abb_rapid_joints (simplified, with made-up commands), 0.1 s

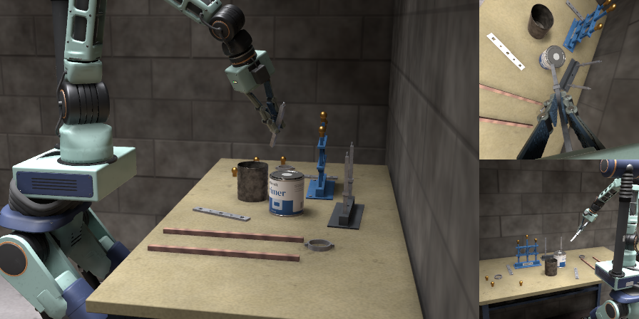R joints 52 6 51 119 26 38 28, 503 70 283, 37 33 -87, 64 58 50, 9. Torso joints 291. Base. Camera 679 -1389 533, -18 96 -23, 98 18 0
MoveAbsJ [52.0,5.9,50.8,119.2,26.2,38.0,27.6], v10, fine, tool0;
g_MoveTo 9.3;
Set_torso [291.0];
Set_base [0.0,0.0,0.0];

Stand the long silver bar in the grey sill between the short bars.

MoveAbsJ [44.9,7.3,50.7,117.2,15.7,31.7,34.1], v300, fine, tool0;
g_MoveTo 0.4;
Set_base [-0.1,0.1,0.0];
